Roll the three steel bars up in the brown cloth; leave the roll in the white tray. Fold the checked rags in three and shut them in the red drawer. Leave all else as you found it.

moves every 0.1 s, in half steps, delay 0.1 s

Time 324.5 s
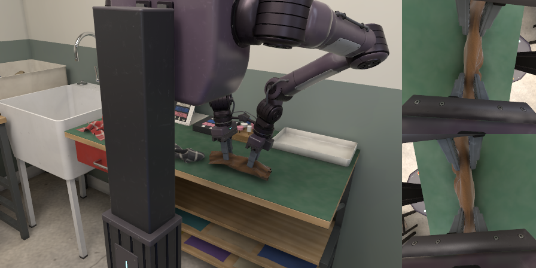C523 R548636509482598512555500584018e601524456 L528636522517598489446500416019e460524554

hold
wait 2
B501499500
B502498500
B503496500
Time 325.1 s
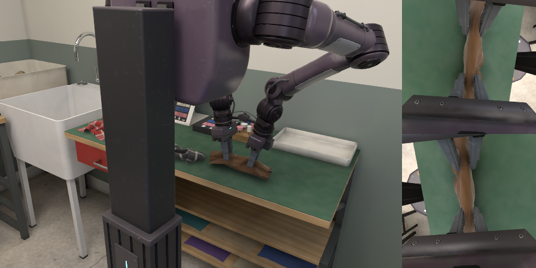C523 R548636509483598512555500584018e601524456 L528636522517598489446500416019e460524554

R499498498 B504495500
B504495500
L499494498 B505494500
B506493500
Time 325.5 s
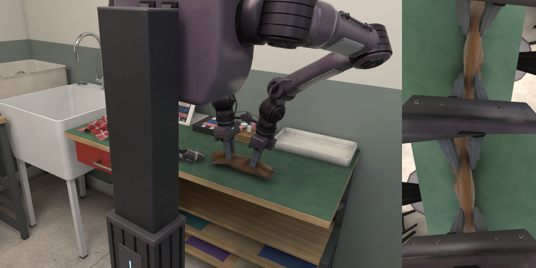C523 R550636509483598511555500584018e603524456 L531636522517598489446500416019e463524554

R498494496 B506493500
R501496497 B506493500
B506492500
B506492500
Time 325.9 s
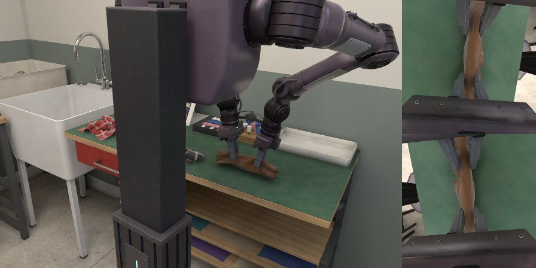C523 R554636510483598512555500584018e607524456 L535636522517598489446500416019e467524554

B506492500
B506493500
B506493500
B505494500
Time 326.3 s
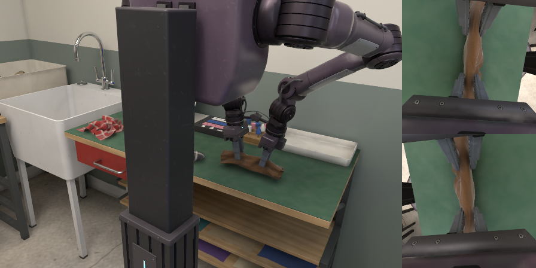C523 R559636510482598512555500584018e612524456 L539636523517598489446500416019e471524555

B504495500
B503496500
B503497500
B502498500
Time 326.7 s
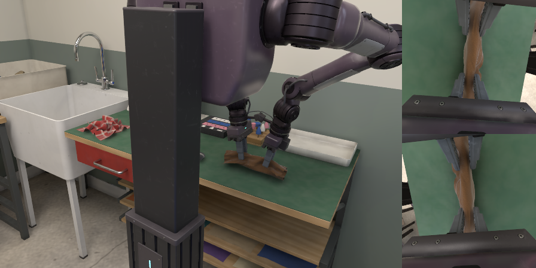C523 R562636510482598512555500584018e615524457 L542636523517598489446500416019e475524555

hold
hold
B501498500
B502497500
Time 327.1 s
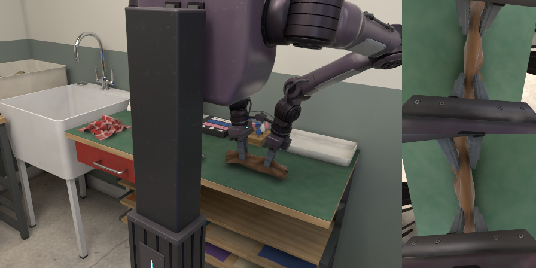C523 R563636510482598512555500584018e616524457 L543636523517598489446500416019e475524555

B503496500
L502498499 B504495500
B505494500
B506493500
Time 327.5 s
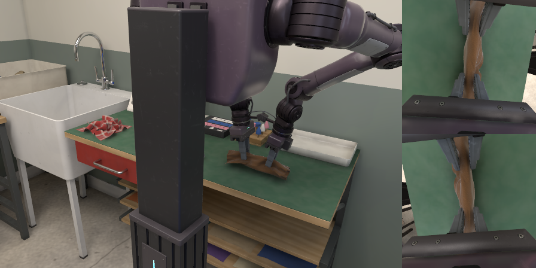C523 R565636510483598512555500584018e618524457 L545636523517598489446500416019e477524555

B506493500
B506493500
B506492500
B507492500
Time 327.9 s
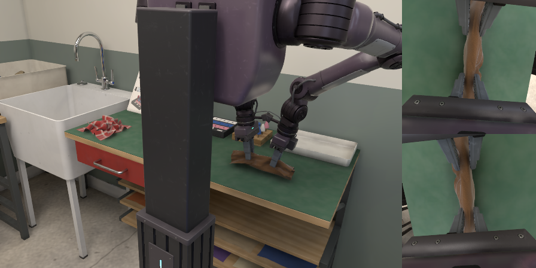C523 R569636510483598512555500584018e622524457 L549636523517598489446500416019e481524555

B506493500
B506493500
B505493500
B505494500
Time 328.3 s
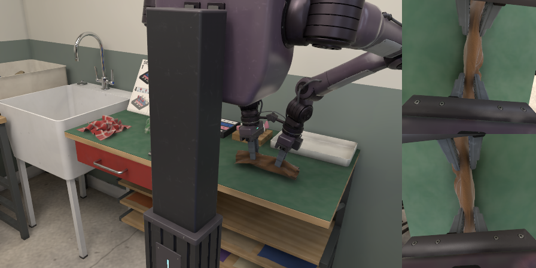C523 R573636511482598512555500584018e626524457 L553636524517598489446500416019e485524556

B504496500
B503497500
B502497500
hold
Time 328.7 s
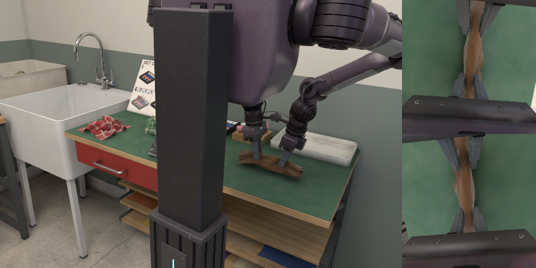C523 R576636511482598512555500584018e629524458 L556636524517598489446500416019e488524556

hold
B501499500
B502498500
B503497500
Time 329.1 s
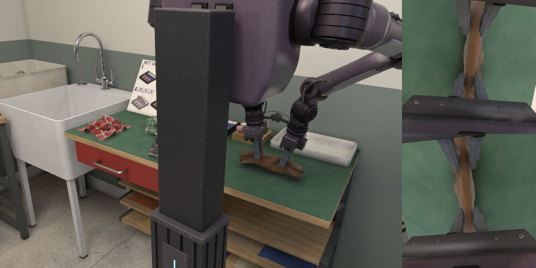C523 R577636511483598512555500584018e630524458 L557636524517598489446500416019e489524556

B504495500
B504494500
B505494500
B506493500
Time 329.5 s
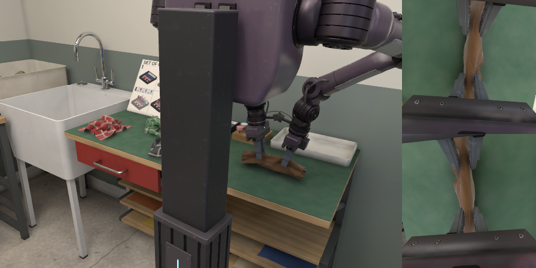C523 R579636511483598512555500584018e632524458 L559636524517598489446500416019e491524556

B506493500
B506492500
B506492500
B506492500
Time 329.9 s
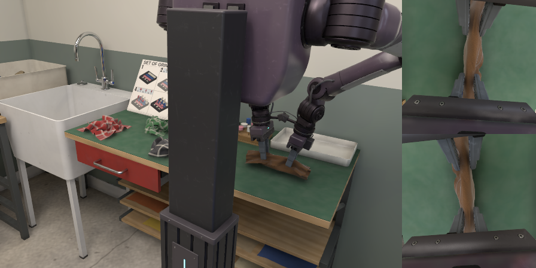C523 R583636511483598512555500584018e636524458 L563636524517598489446500416019e496524556

B506493500
B506493500
B506494500
B505494500
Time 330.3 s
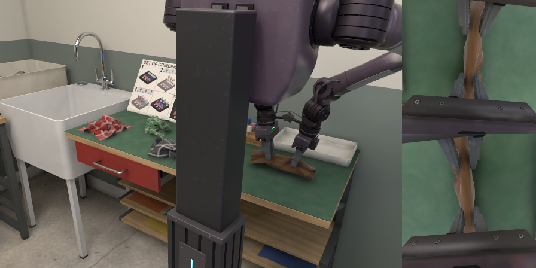C523 R588636512483598512555500584018e640524458 L568636524517598489446500416019e500524557

B504495500
B503496500
B502497500
hold
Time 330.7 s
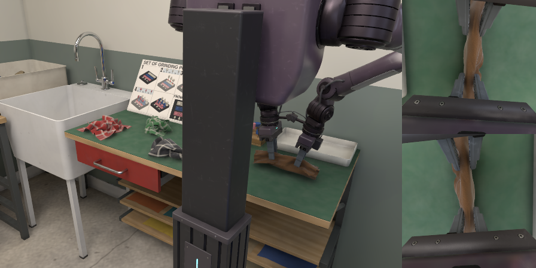C523 R591636512482598512555500584018e643524459 L571636525517598489446500416019e503524557

hold
B501499500
B503497500
B505495500
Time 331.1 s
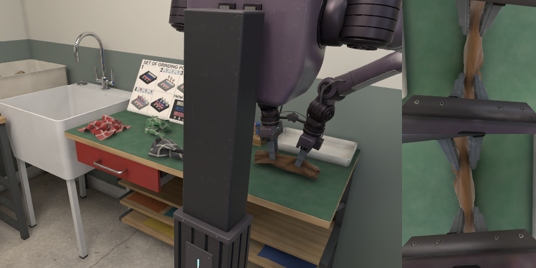C523 R591636512483598512555500584018e644524458 L571636525517598489446500416019e503524557

L502498499500498500500 B506493500
B506493500
B505493500
B504494500
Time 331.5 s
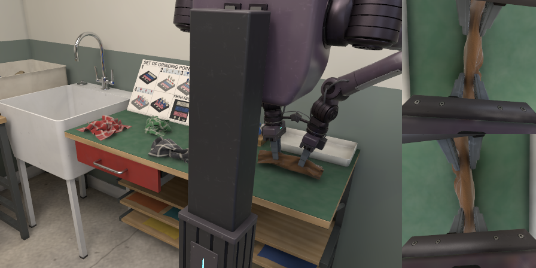C523 R595636512482598512555500584018e648524459 L575636525517598489446500416019e507524557

B504495500
hold
hold
hold
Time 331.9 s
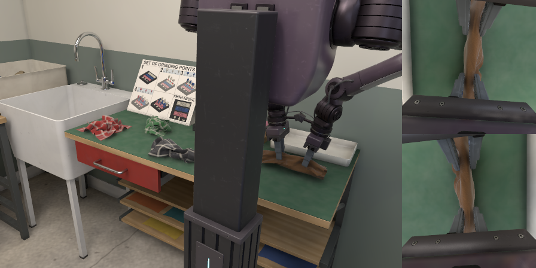C523 R597636512482598512555500584018e650524459 L578636525517598489446500416019e509524557

hold
hold
hold
hold
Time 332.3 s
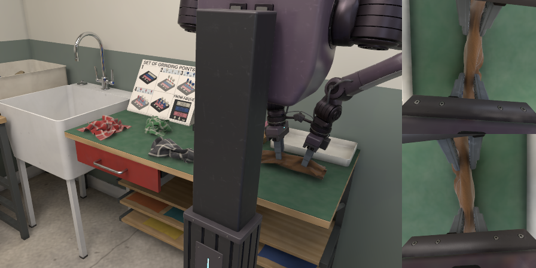C523 R597636512483598512555500584018e650524459 L577636525518598489446500416019e509524557

R503494501 L501494502
R505492506 L504490507
R510488515502500499500 L510486515502500499500
R514484520504500498500 L515484522504500498500
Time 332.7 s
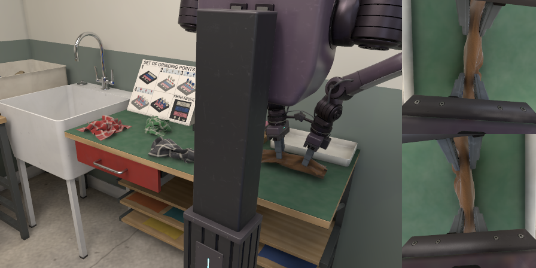C523 R598635513482598512554500584018e650524459 L578635526517598489446500416019e509524557

R519480524 L520480526
R520478528504500498500 L520478528503500496500
R521478530503500496500 L520478531
R521478534503500496500 L521478534504498498500
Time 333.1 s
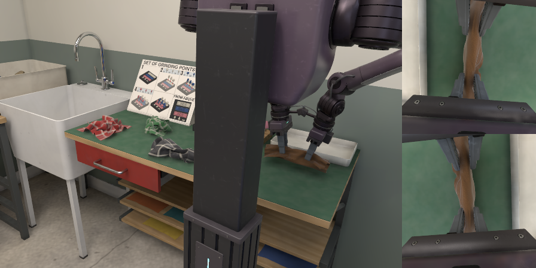C523 R602631520484598514554497584018e650521460 L583631533519598491446503416019e510521558

R524478535505500497500 L524478535505498497500
R527480536505500497500 L527478536505498497500e515486499
R528482538505500497500e490486516 L528480538505498497500e518486500
R528482540505498497500 L527484540504498496500e519492497
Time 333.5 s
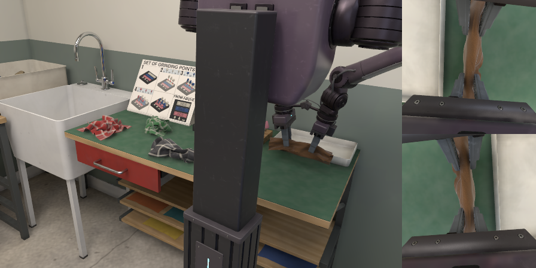C523 R607628527486598516554494584018e650519461 L587628540520598494446506416019e512519558

R528486540506498495500 L528488540506498495500
R529492541506500495500 L529490541506498495500
R530494543507500496500 L530492543506500495500
R530496543507500496500 L530496543506500495500
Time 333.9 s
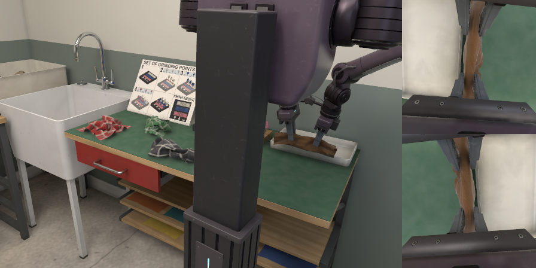C523 R614626537488597520553489584018e648517465 L594626549523597498447511416019e515517557

R532496542506500495500 L532496542507498496500
R532496542506500495500 L532496542507498496500
R529498541507500496500 L529498541506498495500
R528500538507500496500 L528500538506500495500
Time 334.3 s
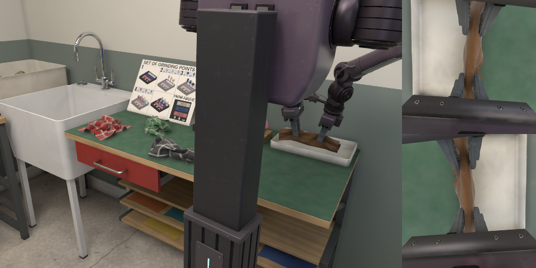C523 R621626547491596525553483583018e645518468 L601626560526596503448517416019e519518556

R527500536507500496500 L527500536507500496500e534506488
R523502533505500497500 L524502535505500497500e533506486
R521504530505500497500 L521502530504500496500e530510488
R520508526505500497500 L520506526504498496500
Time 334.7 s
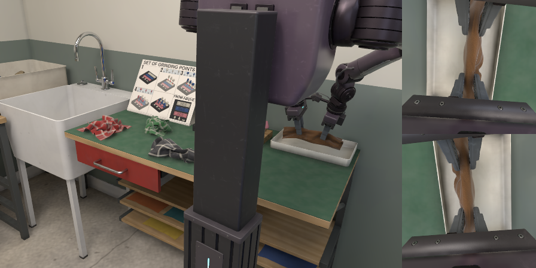C523 R627627556493596529552479583018e641521472 L607627568528596507448522417019e524520554

R514512520 L514510520
R509512513502500499500 L509514513502500499500
R505514506 L505514506502500499500
R503514501 L503514501
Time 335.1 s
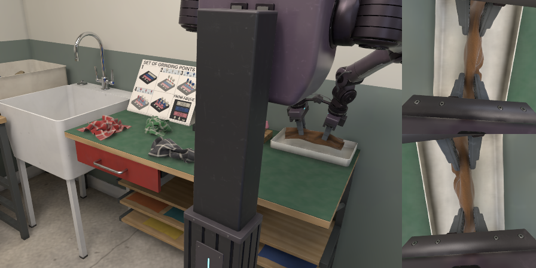C523 R631630561494595531551476582018e637524475 L611630574530595509449524417019e528522551

R499508498 L500510500
R499504498 L499504498
hold
hold
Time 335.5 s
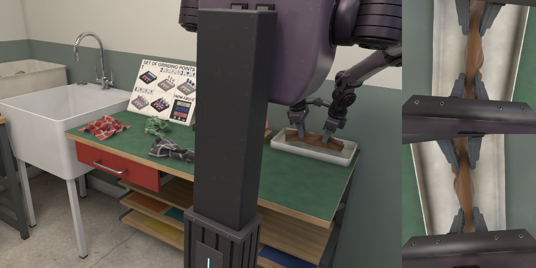C523 R632633562495595531551476582018e635526476 L612633574530595510449524417019e530525550

hold
hold
hold
R496494497 L498494496
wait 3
R496498496502500499500 L498498496
R496500496 L498500496
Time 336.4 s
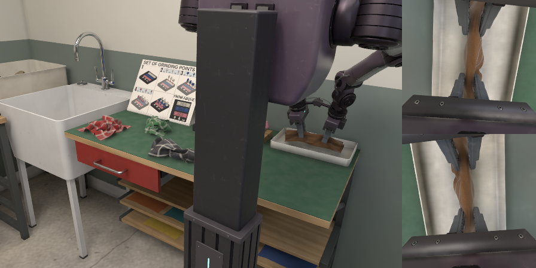C523 R632633562495595531551476582018e635526476 L612633574530595510449525417019e530525550

R497506495 L500506496501500497500
R498510496502500499500 L500510496503500496500
R497512495504500498500 L497512495
R496512493504500498500 L499510494504500498500
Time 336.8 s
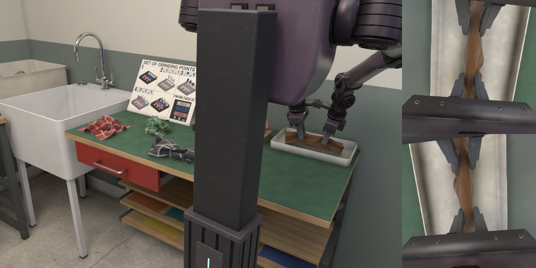C523 R632635562496595532551475582018e634527476 L612635574531595511449526418019e530526550

R496510491504500498500 L498508492504500498500
R495508489505500497500 L496508491503500496500
R493508490505500497500 L495506489504500496500
R493506490505500497500e500504500 L495506489504500496500
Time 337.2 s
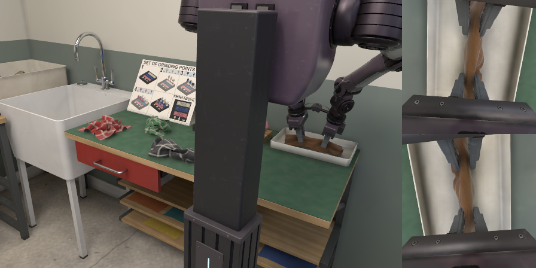C523 R631638561498594535551471581018e636529474 L611638573532594513450529419019e529528550

R493506490505500497500 L496506491504500496500
R493510490505500497500 L496508491505500497500
R493512490504500498500 L493510490505500497500
R493514490502500499500 L493512490504500498500
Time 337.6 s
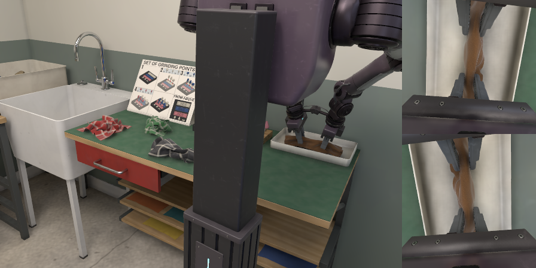C523 R631638560500592539550466580018e638529472 L611639573535592517451534420019e527528550

R494514492502500499500 L494512492502500499500
R494512492
hold
L495512494
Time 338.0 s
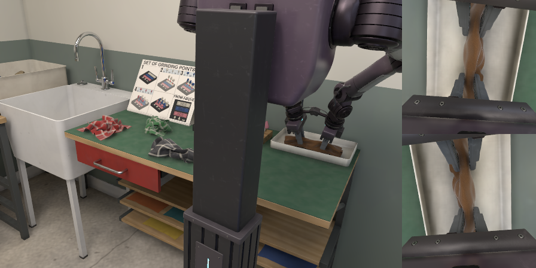C523 R630639560502591542550463578018e638529471 L611639572537591520451537421019e526529551

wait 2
R496506493 L496506496
R497500495498498501522 L496502497498500501522
R498500496 L496500497
R497500495498500501500
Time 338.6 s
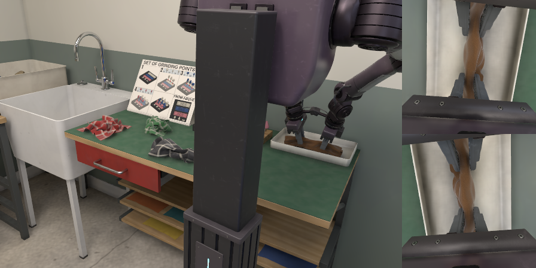C523 R630639560501591542549463579018e639529471 L611639572537591519451537421019e526529551

hold
hold
hold
hold
